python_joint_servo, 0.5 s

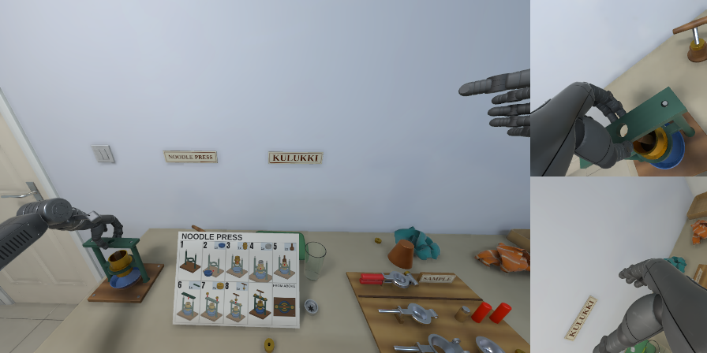R joints 33 131 18 125 -87 58 -30, 354 -297 695, 87 45 -21, 43 -89 -15, 96, tips 15 -12 123, 21 106 124, 4 106 125, -13 107 122, -28 104 102. L joints 69 63 -58 56 83 -59 -12, 563 567 223, 0 0 -100, -100 1 0, 32, tips 14 -23 124, 24 -70 125, 6 -70 125, -10 -43 56, -22 -42 51. Torso joints 365. Base. Camera 85 4 692, 91 2 -40, 2 -100 0
right.servo_j([0.579, 2.287, 0.321, 2.190, -1.516, 1.005, -0.524])
right.gripper.move(0.096)
right.move_thumb(0.015, -0.012, 0.123)
right.move_index(0.021, 0.106, 0.124)
right.move_middle(0.004, 0.106, 0.125)
right.move_ring(-0.013, 0.107, 0.122)
right.move_little(-0.028, 0.104, 0.102)
left.servo_j([1.200, 1.107, -1.010, 0.986, 1.441, -1.030, -0.218])
left.gripper.move(0.032)
left.move_thumb(0.014, -0.023, 0.124)
left.move_index(0.024, -0.070, 0.125)
left.move_middle(0.006, -0.070, 0.125)
left.move_ring(-0.010, -0.043, 0.056)
left.move_little(-0.022, -0.042, 0.051)
torso.move(0.365)
base.move(0.000, 0.000, 0.000)

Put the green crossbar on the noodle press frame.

right.servo_j([0.581, 2.286, 0.320, 2.190, -1.516, 1.005, -0.525])
left.servo_j([1.177, 1.103, -1.008, 0.983, 1.444, -1.008, -0.221])
left.gripper.move(0.018)
left.move_thumb(0.016, -0.051, 0.115)
left.move_index(0.022, -0.055, 0.121)
left.move_middle(0.006, -0.056, 0.120)
left.move_ring(-0.011, -0.043, 0.056)
left.move_little(-0.021, -0.041, 0.051)
